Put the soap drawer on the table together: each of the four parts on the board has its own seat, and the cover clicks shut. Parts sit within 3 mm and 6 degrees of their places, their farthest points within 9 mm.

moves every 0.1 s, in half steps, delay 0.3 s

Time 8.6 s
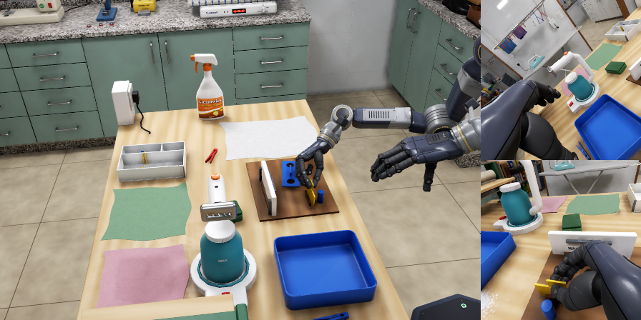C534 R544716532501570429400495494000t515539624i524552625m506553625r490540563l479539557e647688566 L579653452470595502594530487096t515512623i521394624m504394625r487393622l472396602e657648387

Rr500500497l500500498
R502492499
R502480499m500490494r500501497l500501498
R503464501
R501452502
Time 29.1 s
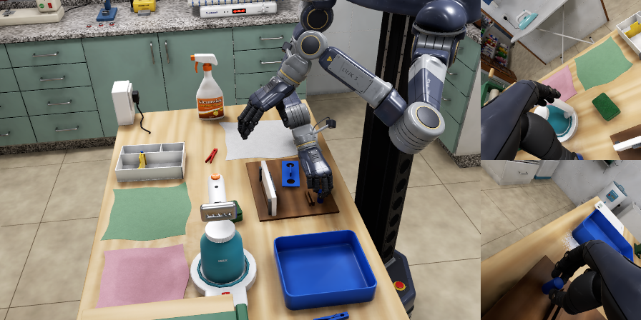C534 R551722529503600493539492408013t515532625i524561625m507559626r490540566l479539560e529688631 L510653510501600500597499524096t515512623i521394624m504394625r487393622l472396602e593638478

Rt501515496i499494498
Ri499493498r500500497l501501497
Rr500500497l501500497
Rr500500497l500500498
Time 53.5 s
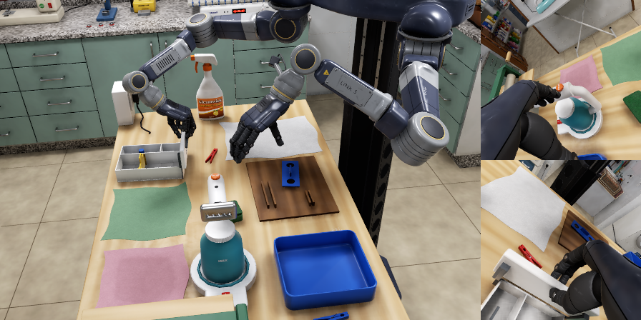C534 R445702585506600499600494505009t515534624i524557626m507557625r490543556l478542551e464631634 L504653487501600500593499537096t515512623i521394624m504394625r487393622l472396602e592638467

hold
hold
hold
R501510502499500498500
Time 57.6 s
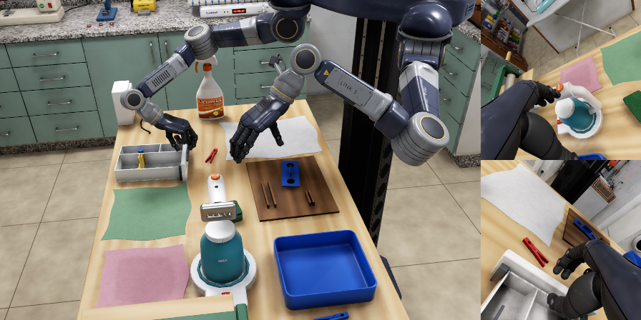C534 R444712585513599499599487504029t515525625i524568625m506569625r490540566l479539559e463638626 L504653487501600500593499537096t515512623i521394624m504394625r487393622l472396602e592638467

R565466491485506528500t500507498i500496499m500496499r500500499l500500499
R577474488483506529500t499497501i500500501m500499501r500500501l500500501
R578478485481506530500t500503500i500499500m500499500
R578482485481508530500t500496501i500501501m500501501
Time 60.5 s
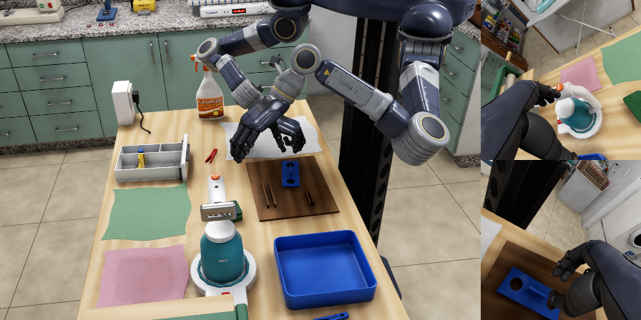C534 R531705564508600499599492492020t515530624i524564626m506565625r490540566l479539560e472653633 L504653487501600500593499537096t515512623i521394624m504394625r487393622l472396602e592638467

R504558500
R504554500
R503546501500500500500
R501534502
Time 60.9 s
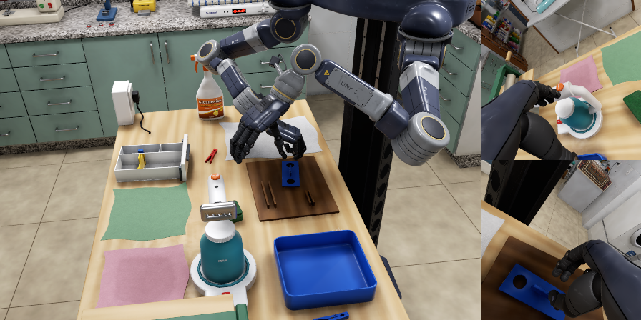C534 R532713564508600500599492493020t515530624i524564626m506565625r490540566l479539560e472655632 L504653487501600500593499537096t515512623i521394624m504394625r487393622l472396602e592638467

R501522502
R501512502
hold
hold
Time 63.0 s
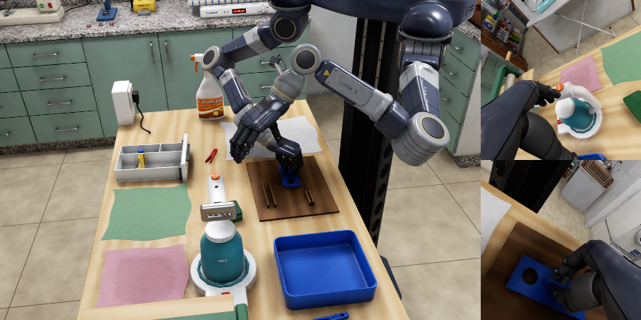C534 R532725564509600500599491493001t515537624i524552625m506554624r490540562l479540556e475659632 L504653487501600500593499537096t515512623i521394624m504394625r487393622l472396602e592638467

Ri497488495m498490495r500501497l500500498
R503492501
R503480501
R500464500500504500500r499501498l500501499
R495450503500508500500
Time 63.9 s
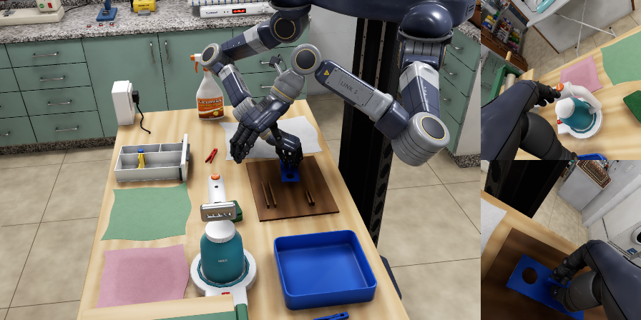C534 R531717564509600499599491490000t515537624i525552626m506554625r490542557l479541552e474657634 L504653487501600500593499537096t515512623i521394624m504394625r487393622l472396602e592638467

R405468526500532500500
R401482526500532500500
R398492525500532500500
R398496525502532499500e523484533
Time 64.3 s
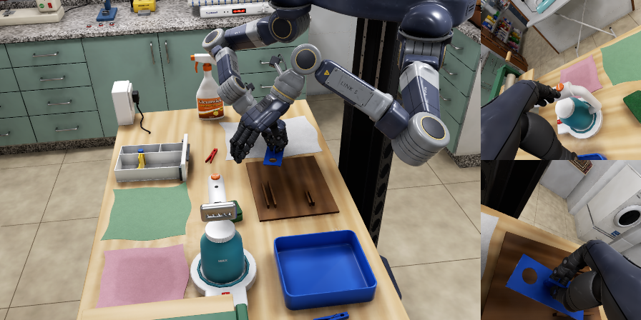C534 R517704567508600497595491471001t515537624i525552626m506553625r490543556l478542551e477648648 L504653487501600500593499537096t515512623i521394624m504394625r487393622l472396602e592638467

R398498525501534502500e517484524
R398500525501534502500e515492517
R399500527500532500500e509496511
R401500526500532500500e502496503
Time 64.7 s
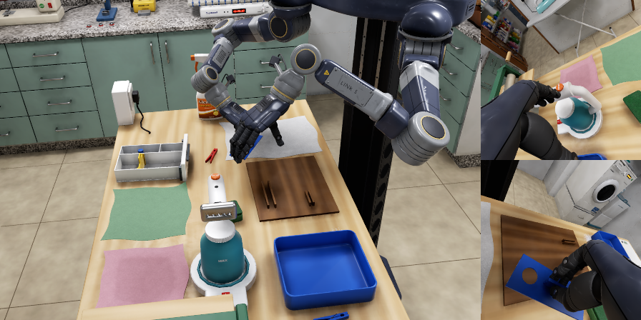C534 R495702572508600495585490448001t515537624i525552626m506553625r490543556l478542551e484644659 L504653487501600500593499537096t515512623i521394624m504394625r487393622l472396602e592638467

R401500526501532502500e497496499
R400498524501532502500e492496495
R400498524501532502500e488496491
R400498524501532502500e485496488
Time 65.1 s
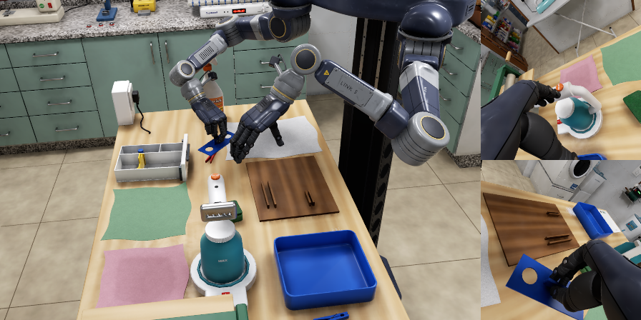C534 R472702578507600494569490429001t515537624i525552626m506553625r490543556l478542551e487642662 L504653487501600500593499537096t515512623i521394624m504394625r487393622l472396602e592638467

R400498524501532502500e482500483
R401500526501532502500e478498480
R401500526499532503500e474494476
R400500524499534503500e470494471
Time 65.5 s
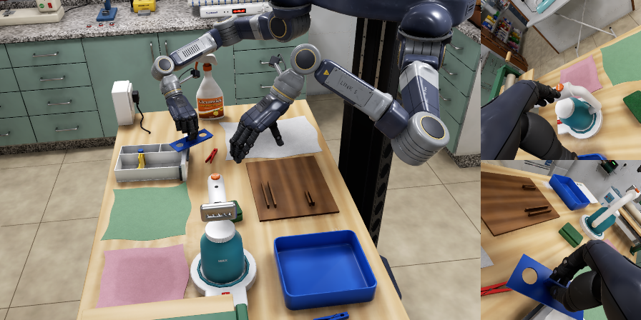C534 R449702583505600493550491414001t515537624i525552626m506553625r490543556l478542551e485641660 L504653487501600500593499537096t515512623i521394624m504394625r487393622l472396602e592638467

R400504524501534502500e468498463
R403510525500532500500t504522491i496488495e465500456
R414518520500526500500e463502448
R432526516501520502500e468506449
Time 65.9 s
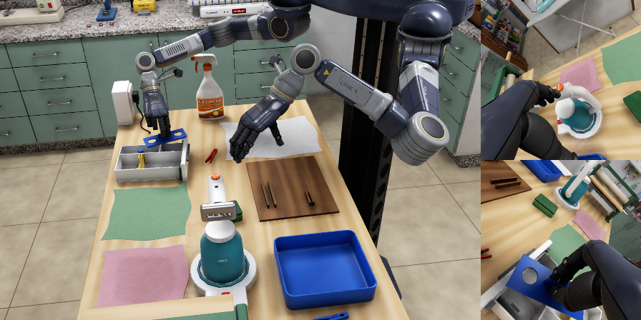C534 R423702590503600491524491403001t515537624i525552626m506553625r490543556l478542551e478641653 L504653487501600500593499537096t515512623i521394624m504394625r487393622l472396602e592638467

R457530510501512502500e480508456
R483528506501506502500
R499520503
hold
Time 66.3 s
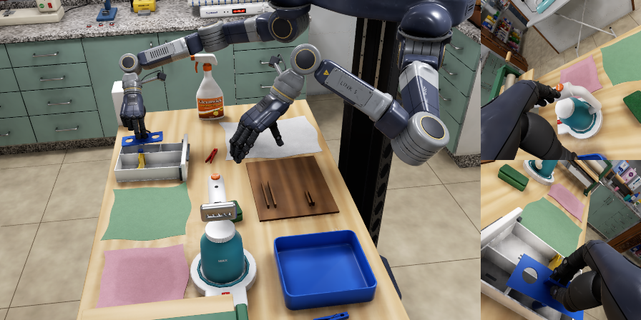C534 R407706594502600491507491401001t515537624i524552626m506553625r490543556l478542551e472641645 L504653487501600500593499537096t515512623i521394624m504394625r487393622l472396602e592638467

hold
hold
hold
hold
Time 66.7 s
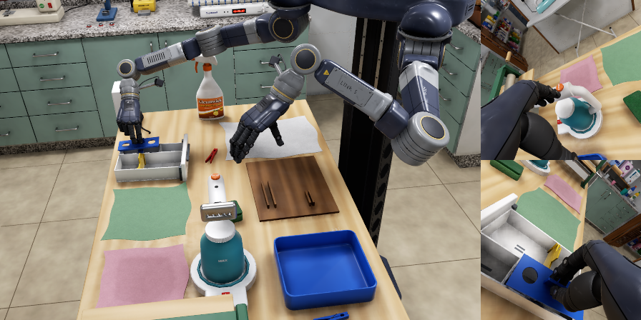C534 R404711594501600491505491401001t515537624i524552626m506553625r490543556l478542551e471643641 L504653487501600500593499537096t515512623i521394624m504394625r487393622l472396602e592638467

hold
R503496498
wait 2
R503496501
hold
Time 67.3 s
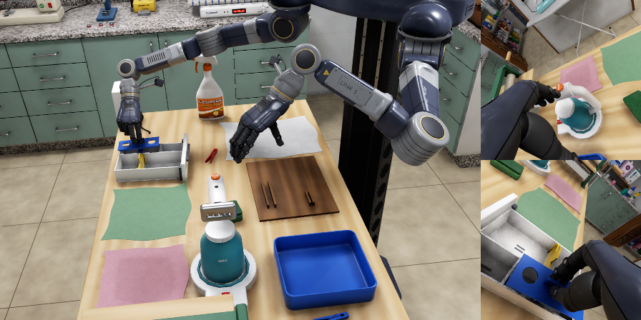C534 R404711594501600491505491400001t515537624i524552626m506553625r490543556l478542551e471643641 L504653487501600500593499537096t515512623i521394624m504394625r487393622l472396602e592638467

hold
R506502501499504503500
R507506500498508504500
R507508500497508502500
R507508500497506502500
R504510500
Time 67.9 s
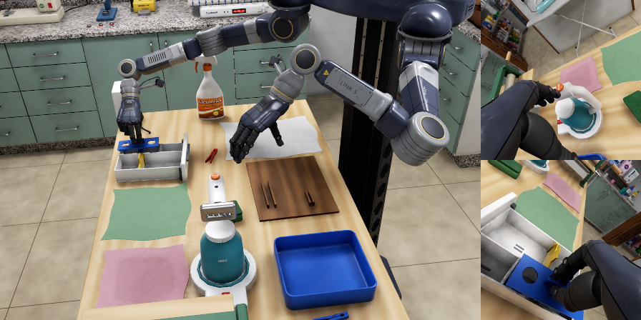C534 R404711594500600491503491400001t515537624i524552626m506553625r490543556l478542551e471643642 L504653487501600500593499537096t515512623i521394624m504394625r487393622l472396602e592638467

R503508501
R504508500i496487494
R504508500
R503512501
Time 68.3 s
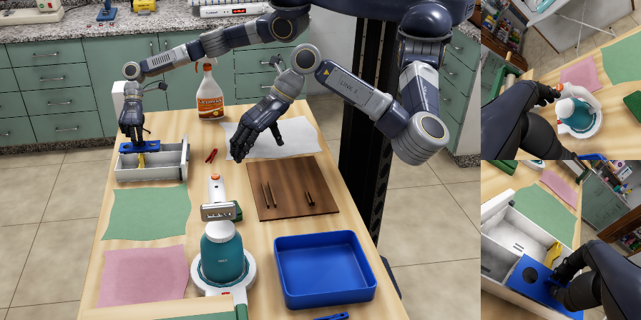C534 R404714594498599489499489401001t515537624i524552626m506553625r490543556l478542551e473646644 L504653487501600500593499537096t515512623i521394624m504394625r487393622l472396602e592638467

R503514501
R503516501
R503524501
R503524501
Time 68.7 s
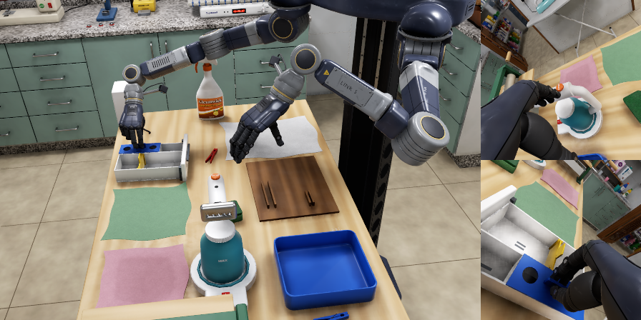C534 R405716594498599489499489401000t515537624i524552626m506553625r490543556l478542551e473647643 L504653487501600500593499537096t515512623i521394624m504394625r487393622l472396602e592638467

R503524501t502520492i497488495
hold
hold
R503510501
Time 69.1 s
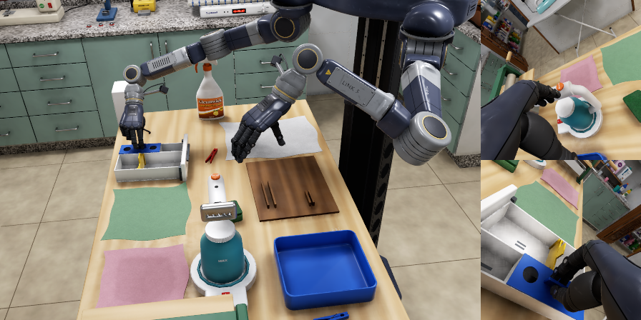C534 R405716594498599489499489401000t516538624i524552626m506553625r490543556l478542551e473647641 L505653487501600500593499537096t515512623i521394624m504394625r487393622l472396602e592638467

R503500501t501516494i497491496m500492496
R503498501t501506498i499497499m500497499
R503496501500500500500t500499500i500501500m500501500
Rt500498500i500502500m499502500
Rt500497500i500503500m499503500
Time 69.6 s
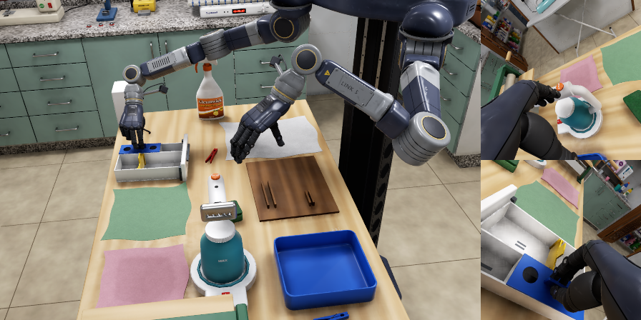C534 R405716594498599490499490401001t515537624i524552626m506553625r490543556l478542551e473647642 L504653487501600500593499537096t515512623i521394624m504394625r487393622l472396602e592638467

R503498501t500497500i500504500m500504500
Rt500493500i500510500m500508500r500498504l500499504
Rr500499503l500499503
Rt499493500m500505500r500498507l501498506
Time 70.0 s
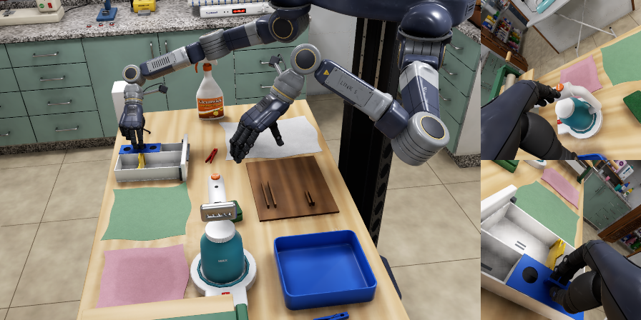C534 R405716594498599490499490401007t515534624i524555626m506556625r490543556l478542551e473647643 L504653487501600500593499537096t515512623i521394624m504394625r487393622l472396602e592638467

Rr500499504l500499503
Rt499496500r500500504l500500503
Rt500497501r500500502l500500502
R503498501r500500502
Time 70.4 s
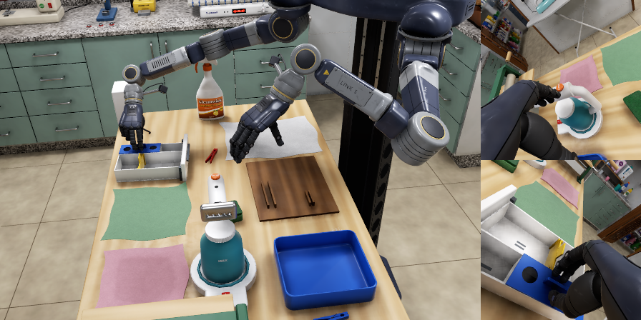C534 R404716594499599490499490401021t515528624i524564626m506564625r490541561l478540556e473647643 L504653487501600500593499537096t515512623i521394624m504394625r487393622l472396602e592638467

R503496501r500500502
R503494501r500500502l501500501
R503482501r500499501e496486505
R504464500t500497500i500505499m500505500r500499501
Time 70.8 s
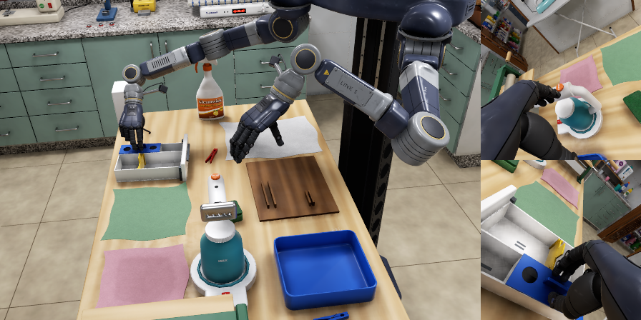C534 R404716594499599490499490401024t515526624i524565626m506564625r490541565l478540558e473647643 L504653487501600500593499537096t515512623i521394624m504394625r487393622l472396602e592638467

R508442502493500500500t500489500i500513500m500514500
R517428504486500499500t500484500i500519500m500519500
R535426507479500501500t500488500
R553434510477500500500e545500557
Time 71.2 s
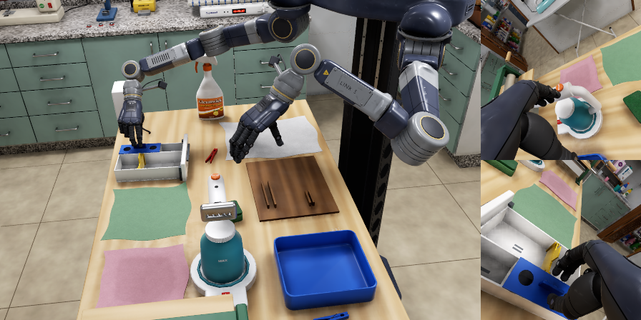C534 R405711594499599489500489401029t515524625i524567625m506567625r490540566l479540559e473644645 L504653487501600500593499537096t515512623i521394624m504394625r487393622l472396602e592638467

R556456510481500500500
R546476507486498499500
R527490502
hold
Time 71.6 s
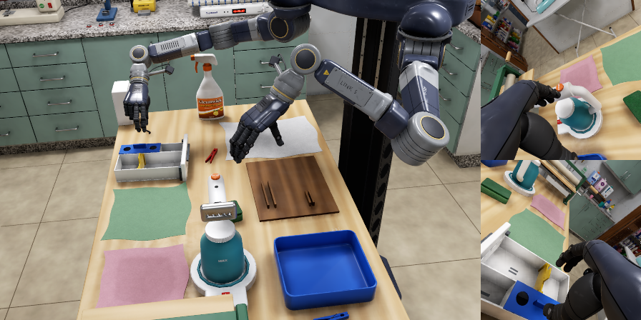C534 R412696595498597475499475403059t515510625i524584626m506584625r490540566l479540559e481643655 L504653487501600500593499537096t515512623i521394624m504394625r487393622l472396602e592638467

R503500498500500500500
hold
hold
hold
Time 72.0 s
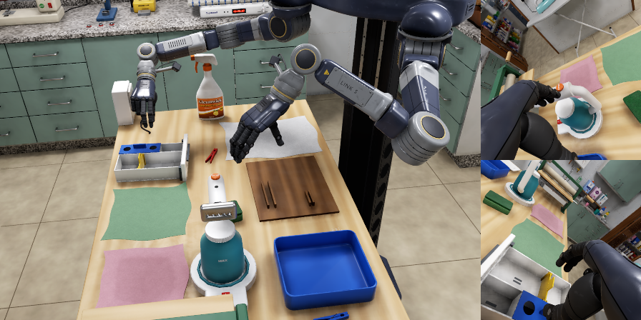C534 R417694596499595470500470405060t515510625i524584626m506584625r490540566l479540559e486645660 L504653487501600500593499537096t515512623i521394624m504394625r487393622l472396602e592638467

hold
R503500501
hold
hold
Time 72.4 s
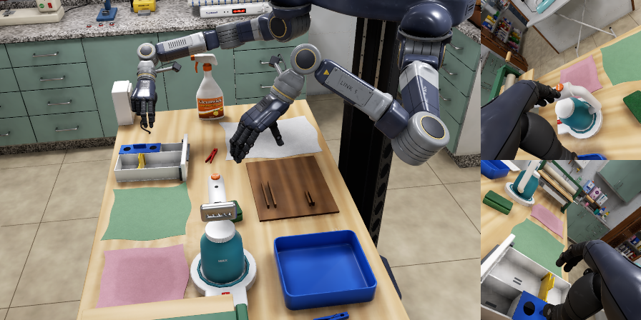C534 R417694596498595470500470405060t515510625i524584626m506584625r490540566l479540559e486645660 L504653487501600500593499537096t515512623i521394624m504394625r487393622l472396602e592638467

R504498502
hold
hold
hold
hold
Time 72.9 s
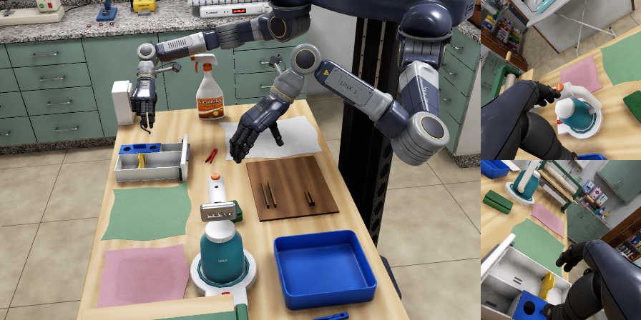C534 R417694596498595470500470405060t515510625i524584626m506584625r490540566l479540559e487645660 L504653487501600500593499537096t515512623i521394624m504394625r487393622l472396602e592638467

hold
hold
hold
hold
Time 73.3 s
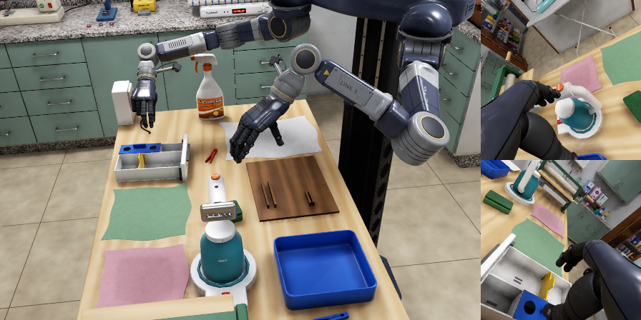C534 R417694596498595470500470405060t515510625i524584626m506584625r490540566l479540559e487645660 L504653487501600500593499537096t515512623i521394624m504394625r487393622l472396602e592638467

hold
hold
hold
hold
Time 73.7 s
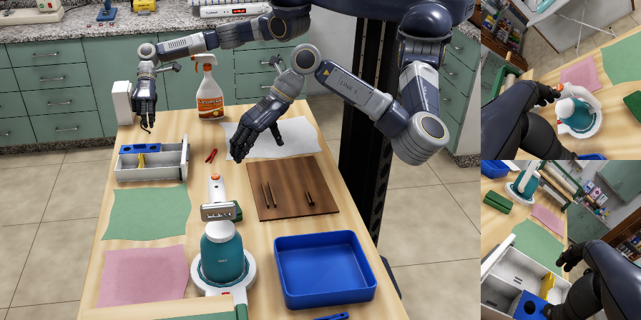C534 R417694596498595470500470405060t515510625i524584626m506584625r490540566l479540559e487645660 L504653487501600500593499537096t515512623i521394624m504394625r487393622l472396602e592638467

done
